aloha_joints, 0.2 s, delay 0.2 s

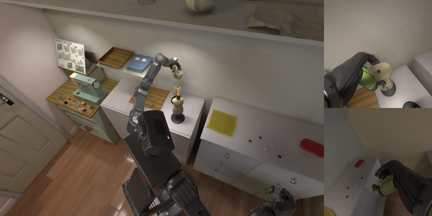R joints 5 48 49 130 53 -94 78, 404 -459 339, 70 42 -58, 51 -86 -1, 27, tips 15 26 124, 21 68 126, 4 68 125, -12 68 121, -28 71 110. L joints 64 56 -15 83 56 -96 37, 551 455 347, 16 -33 -93, -88 -47 1, 53, tips 15 -11 124, 24 -79 126, 6 -79 125, -10 -43 56, -22 -42 51. Torso joints 472. Base. Camera -50 -282 1147, 30 53 -80, 82 -57 -7
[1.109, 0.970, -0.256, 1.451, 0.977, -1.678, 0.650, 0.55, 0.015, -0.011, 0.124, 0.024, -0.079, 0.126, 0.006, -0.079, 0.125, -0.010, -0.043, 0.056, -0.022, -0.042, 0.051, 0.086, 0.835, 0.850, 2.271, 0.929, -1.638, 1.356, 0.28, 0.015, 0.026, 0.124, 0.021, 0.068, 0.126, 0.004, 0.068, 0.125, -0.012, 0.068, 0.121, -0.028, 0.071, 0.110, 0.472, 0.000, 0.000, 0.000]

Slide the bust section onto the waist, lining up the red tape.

[1.076, 0.975, -0.247, 1.463, 0.980, -1.659, 0.654, 0.40, 0.017, -0.034, 0.121, 0.022, -0.067, 0.123, 0.006, -0.068, 0.122, -0.010, -0.043, 0.056, -0.021, -0.041, 0.052, 0.086, 0.835, 0.850, 2.271, 0.930, -1.638, 1.356, 0.28, 0.015, 0.026, 0.124, 0.021, 0.069, 0.126, 0.004, 0.068, 0.125, -0.012, 0.068, 0.121, -0.028, 0.071, 0.110, 0.472, 0.000, 0.000, 0.000]
